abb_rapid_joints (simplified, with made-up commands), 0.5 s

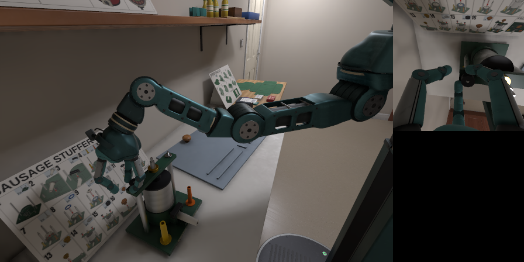R joints -38 79 43 18 -80 159, 582 440 1071, 4 10 -99, -46 -88 -11, 32, tips 0 -24 152, 22 12 152, -21 12 153. Torso joints 578. Base. Camera 238 673 1414, 42 -77 -47, -89 -46 -5
MoveAbsJ [-37.9,79.1,43.1,18.0,-79.6,158.9], v10, fine, tool0;
g_MoveTo 32.4;
Set_thumb [0.0,-24.4,152.5];
Set_index [21.6,12.5,152.4];
Set_middle [-20.9,12.1,152.6];
Set_torso [578.0];
Set_base [0.0,0.0,0.0];

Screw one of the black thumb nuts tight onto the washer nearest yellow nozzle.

MoveAbsJ [-38.5,70.7,64.0,17.3,-91.4,163.1], v200, fine, tool0;
g_MoveTo 32.8;
Set_thumb [0.0,-24.6,152.5];
Set_index [21.1,11.7,152.6];
Set_middle [-20.8,12.5,152.7];
Set_base [0.1,0.0,0.0];
